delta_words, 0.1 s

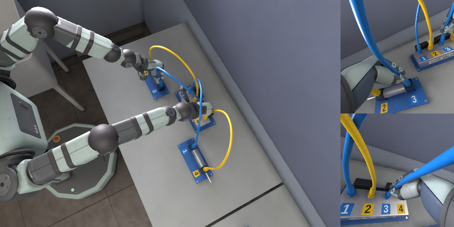R 183 903 335, 3 91 42, 100 -2 -3, 0, tips 13 31 104, 19 40 105, 6 47 106, -8 33 51. L 0 901 463, 28 91 -31, -77 2 -64, 0, tips 12 -30 106, 21 -40 105, 5 -45 107, -8 -35 52. Base. Camera 1009, 4 95 31, 100 -5 0

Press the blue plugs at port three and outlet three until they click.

R left 3 down 21 away 1 tipleft 1t500509498i500497499m499494498r500501500 L left 2 down 20 near 1 tipleft 1 close 1t501487496i498505498m500508496r500500500 B500500500
